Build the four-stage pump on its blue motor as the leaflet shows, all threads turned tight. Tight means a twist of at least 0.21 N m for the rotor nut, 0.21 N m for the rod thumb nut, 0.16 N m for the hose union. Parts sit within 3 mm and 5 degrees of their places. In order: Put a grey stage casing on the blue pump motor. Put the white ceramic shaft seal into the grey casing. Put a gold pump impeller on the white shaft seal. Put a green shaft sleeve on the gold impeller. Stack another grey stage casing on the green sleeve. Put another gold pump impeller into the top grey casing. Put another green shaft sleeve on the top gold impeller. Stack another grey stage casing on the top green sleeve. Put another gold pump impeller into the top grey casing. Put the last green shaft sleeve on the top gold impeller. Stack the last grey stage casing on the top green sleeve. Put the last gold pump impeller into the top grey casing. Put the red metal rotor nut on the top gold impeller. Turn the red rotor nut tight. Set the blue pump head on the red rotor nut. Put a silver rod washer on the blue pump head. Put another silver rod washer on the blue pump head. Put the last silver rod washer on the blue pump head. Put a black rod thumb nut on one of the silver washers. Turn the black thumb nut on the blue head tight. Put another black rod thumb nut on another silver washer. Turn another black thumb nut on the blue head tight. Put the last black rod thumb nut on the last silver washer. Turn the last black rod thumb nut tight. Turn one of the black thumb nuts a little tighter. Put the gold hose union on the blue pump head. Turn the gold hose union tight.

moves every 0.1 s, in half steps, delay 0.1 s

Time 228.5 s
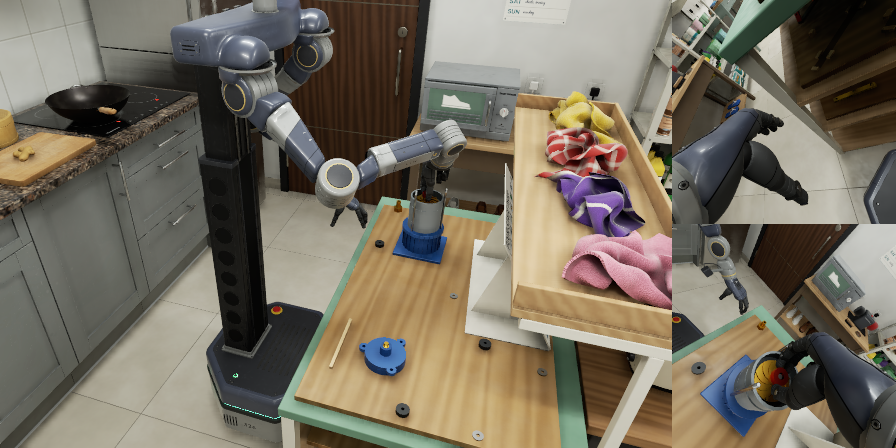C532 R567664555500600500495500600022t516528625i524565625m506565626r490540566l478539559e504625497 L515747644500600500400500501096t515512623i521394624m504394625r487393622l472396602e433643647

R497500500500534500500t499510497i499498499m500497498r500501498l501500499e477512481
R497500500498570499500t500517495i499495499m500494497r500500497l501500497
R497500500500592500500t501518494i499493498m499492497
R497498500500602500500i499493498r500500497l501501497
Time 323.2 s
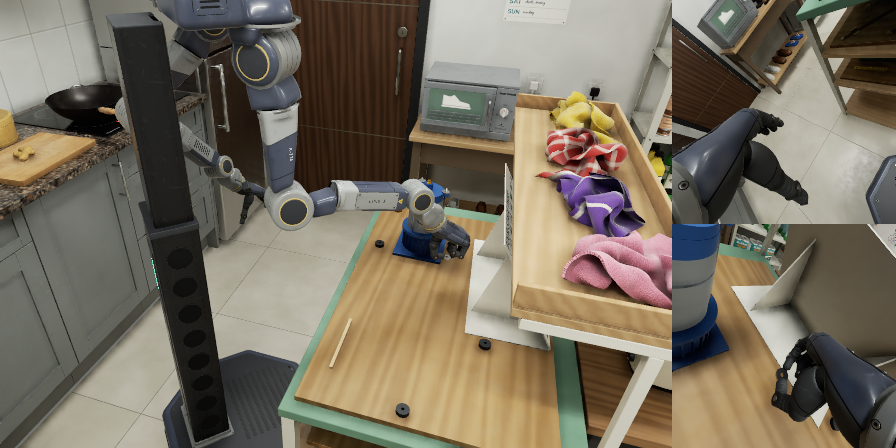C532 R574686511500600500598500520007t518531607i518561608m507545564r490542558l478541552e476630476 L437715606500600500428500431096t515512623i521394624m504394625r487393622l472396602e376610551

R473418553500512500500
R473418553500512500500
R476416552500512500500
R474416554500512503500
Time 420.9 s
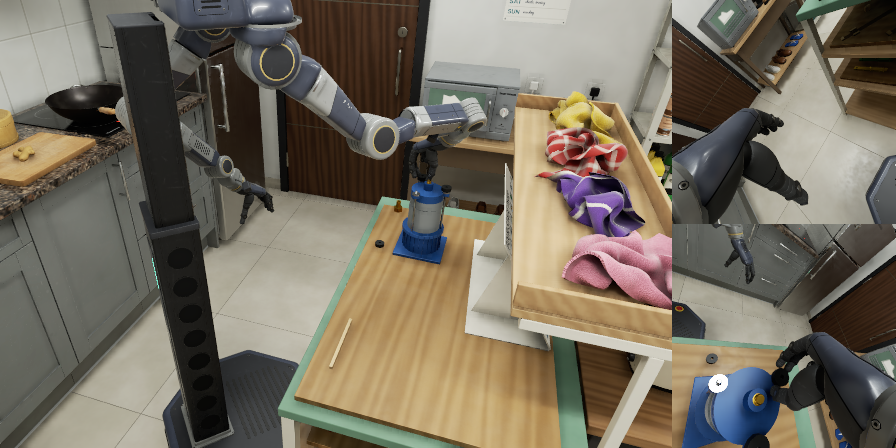C532 R564657567500600500436500577028t515525625i524568626m506569625r490540566l479540559e521604507 L437715607500600500428500431096t515512623i521394624m504394625r487393622l472396602e376610551

hold
hold
R500500500500498500500t500506499i500494499m500496500
hold
R498498499500508500500t500506500i500494500m500495500
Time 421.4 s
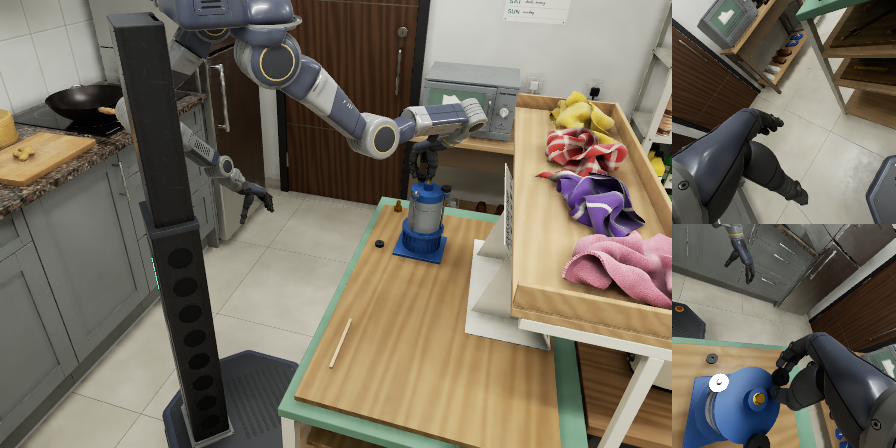C532 R564657567500600500435500576024t515527625i524565625m506567625r490540566l478539560e521603508 L437715607500600500428500431096t515512623i521394624m504394625r487393622l472396602e376610551

R497498497500530500500t500499500i499500500m500495500
R497498497498556499500m500498500
R498500499498582499500t501507498i499496499m500498499
R498500499500600500500t502515496i499493498m500496498r500500497l501501498
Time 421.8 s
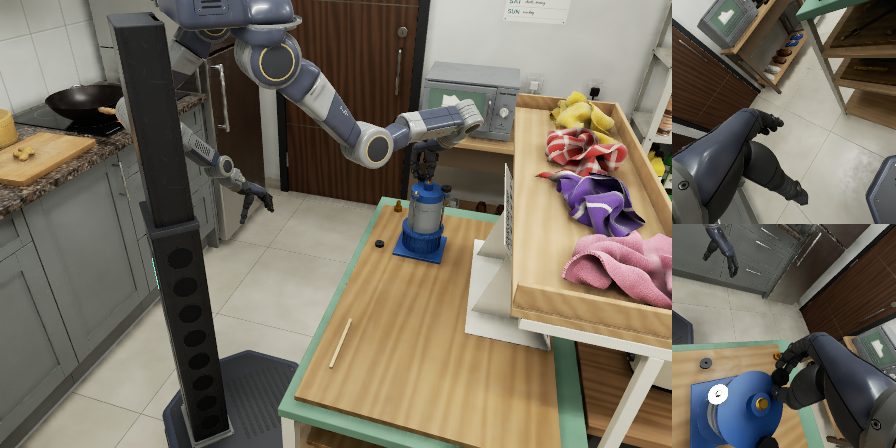C532 R564657567500600499462501592023t515526625i523565626m506564626r490540566l478539560e512614502 L437715607500600500428500431096t515512623i521394624m504394625r487393622l472396602e376610551

R497498497501606498500t502520494i499490497m500492496
R498498499501606498500t502518495r500500497l501501497
R500498500502606501500m499491496r500500497
R499496502502604501500r500500497l500500498e433522513
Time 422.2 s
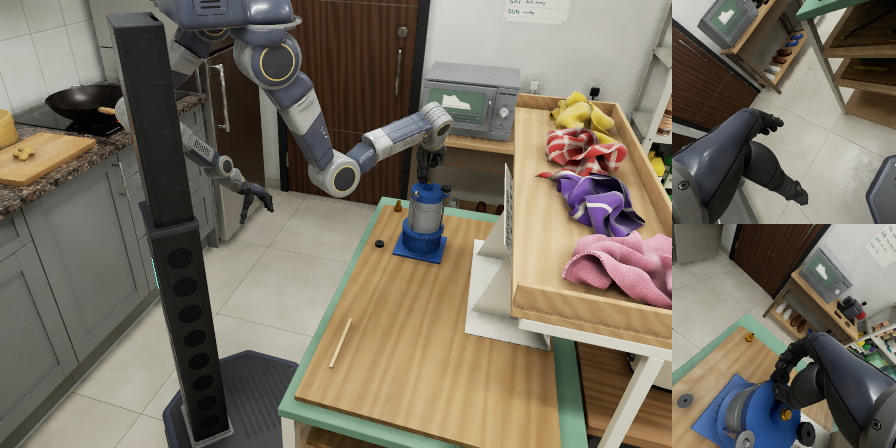C532 R564657567500600500539500592020t514530624i524563625m507565625r490540563l479540557e495624498 L437715606500600500428500430096t515512623i521394624m504394625r487393622l472396602e376610551

R500496500500606500500t503517495r500500497l500500498e434510540
R498498499498608499500e446500554
R498498499498606499500r500501497l500501498
R498498499498604499500
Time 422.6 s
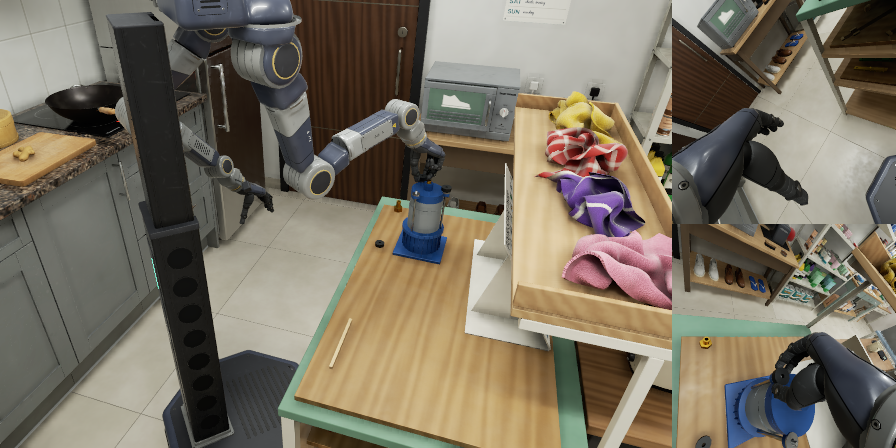C532 R564657567499600500593500536019t514529624i524563625m506565625r490540560l479540555e484625507 L437715607500600500428500430096t515512623i521394624m504394625r487393622l472396602e376611551

R500498497500606500500
R500498497500606500500i499492498r500501498l500501498
R500498497498588499500
R498496499498560499500t502513497i499494499m500494498
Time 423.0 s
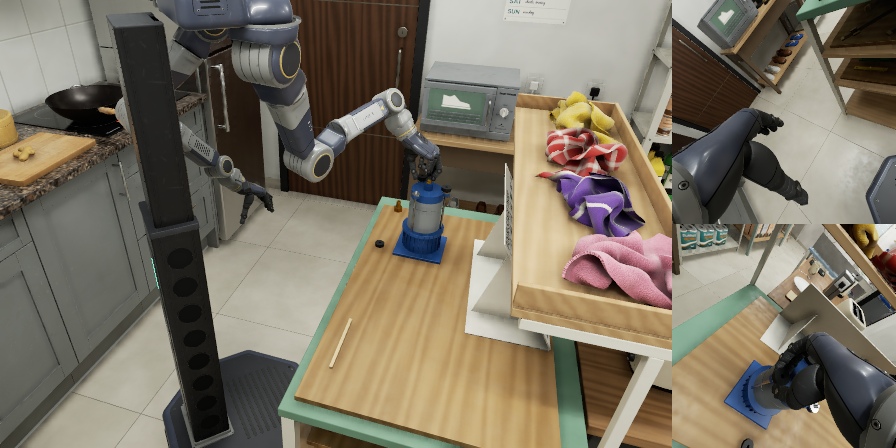C532 R564657567500600501592500460019t514529624i524563625m506564625r490541557l478542552e487618521 L437715607500600500428500431096t515512623i521394624m504394625r487393622l472396602e376611551

R500496497500514500500t501504499i499498499m500498499r500500501l500499501
R500498497500468500500t500499500i500501500m500501500r500499501
R498498496500428500500t500498500i500502500m500502500
R498498496500406500500t500498500i500503500m500503500
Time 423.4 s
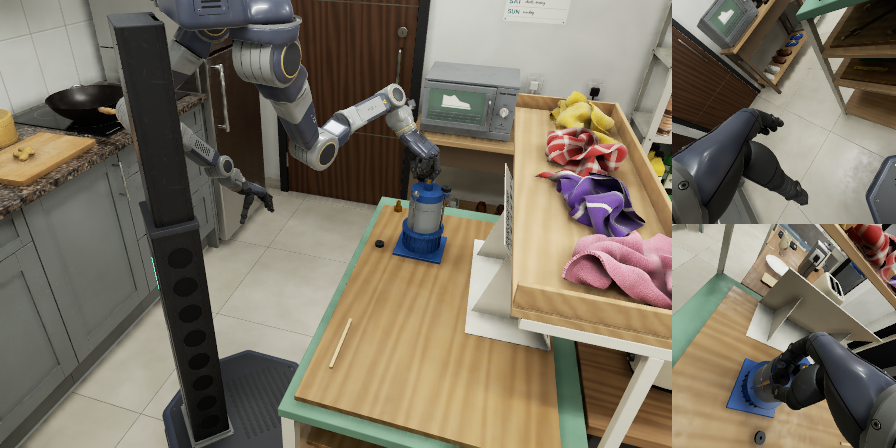C532 R564657568500600500592500462022t515527624i524564625m506565625r490541558l478541553e486620517 L437715607500600500428500431096t515512623i521394624m504394625r487393622l472396602e376610551

R498500496500396500500
R500500497500396500500m500501500
R501498498500398500500
R500498500502398501500t500499500i500501500r500500502l501500502e527506460
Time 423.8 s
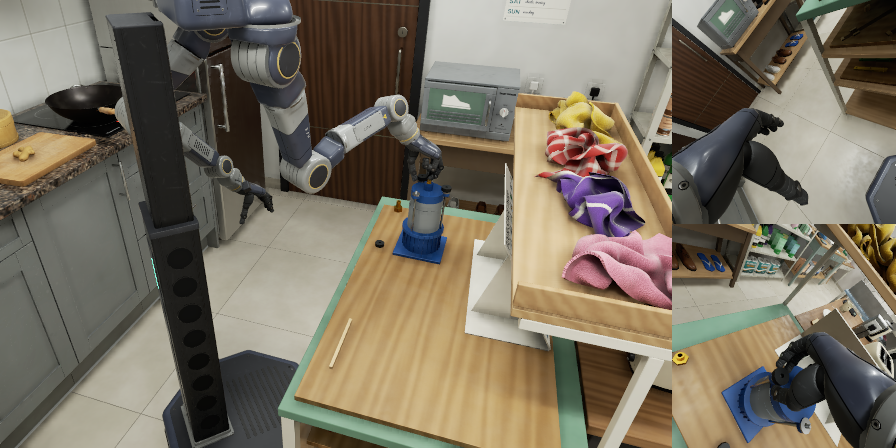C532 R564657567500600499593501537026t515526624i524567625m506568625r490541558l478541553e485626505 L437715606500600500428500431096t515512623i521394624m504394625r487393622l472396602e376611551

R498500499502400501500
R498500496502400501500
R497498497502398501500r500500503l500499503
R498498499503398500500t501503500i500497500m500498500r500500506l500498505
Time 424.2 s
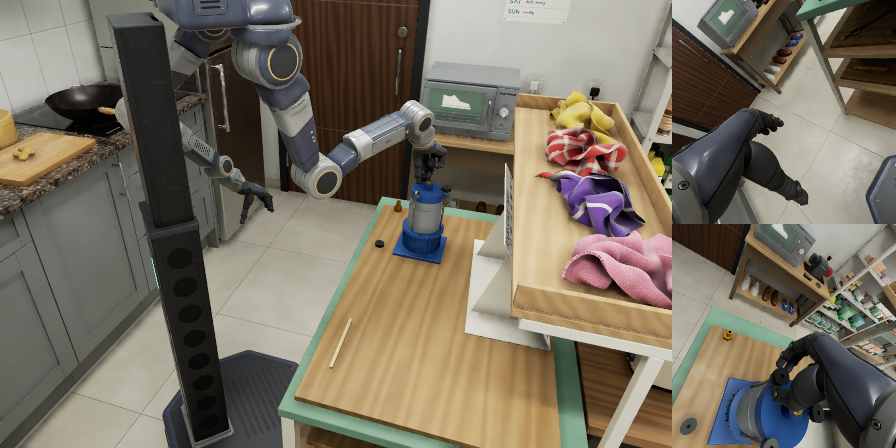C532 R564657567500600499542501591027t514525624i524568625m506568625r490541560l479541555e495623502 L437715607500600500428500431096t515512623i521394624m504394625r487393622l472396602e376611551

R498498499503414500500t501505500i500495500m500495500
R498498499502436501500t500505500i500495500
R497498497500480500500t499500500i500499500m500495500
R497498497500526500500t500505498i499497499m500499499
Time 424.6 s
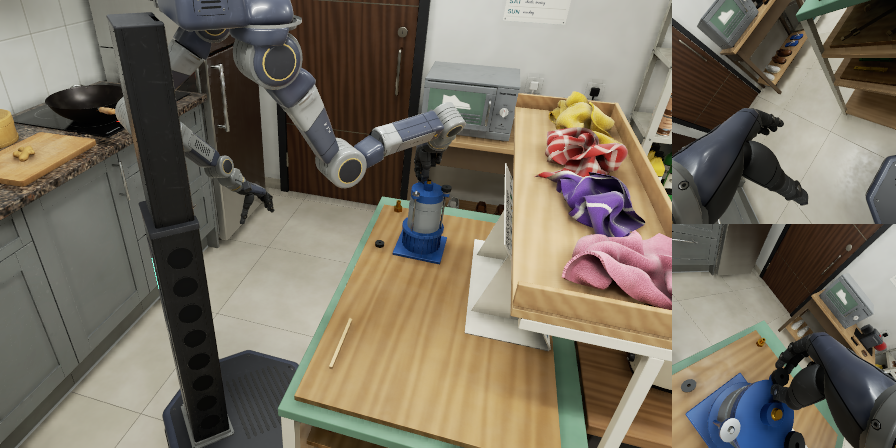C532 R564657567500600500487500599022t516527625i524565626m506564625r491540565l478539559e505618504 L437715607500600500428500431096t515512623i521394624m504394625r487393622l472396602e376611551

R497500497500566500500t500512497i499494498m500496498r499500498l501501498
R497500497500592500500t502514496i499493498r500500497
R498498499500600500500i499494498l501501497
R498498499500600500500t504514497i499492498m500494498r500500497
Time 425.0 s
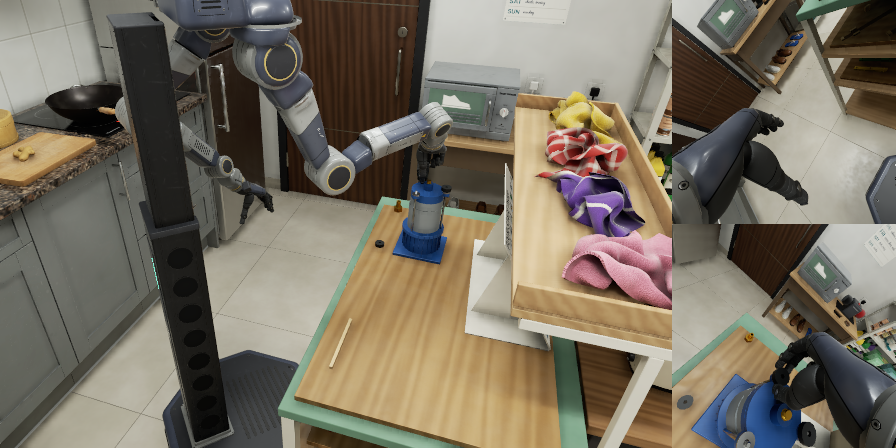C532 R564657567500600500540500592020t513530624i524564625m506564625r490540563l479540558e492625501 L437715606500600500428500431096t515512623i521394624m504394625r487393622l472396602e376610551

R500498500500600500500t504515496i498491498m500492497r500500497l500500498e451510512 L500500500
R500498500500600500500t504516495i498490497l500500498e460500530
R498498499498600499500r500500497l500500498
R498498499498604499500l500501498
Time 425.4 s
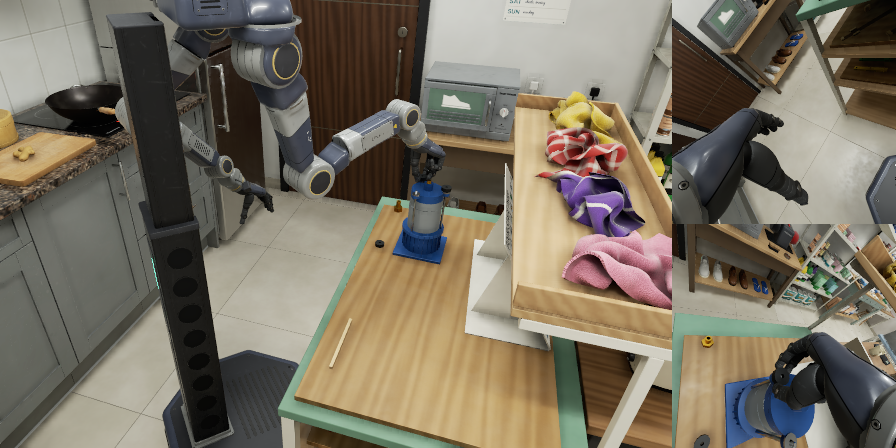C532 R564657567499600500592501540019t514530624i524564626m506564625r490540560l479540555e484625506 L437715607500600500428500431096t515512623i521394624m504394625r487393622l472396602e376610551

R498498499500606500500t505516495r500501497l500501498
R498498499500606500500
R500498497498592499500l500501498
R500498497498570499500t506516495r499501499
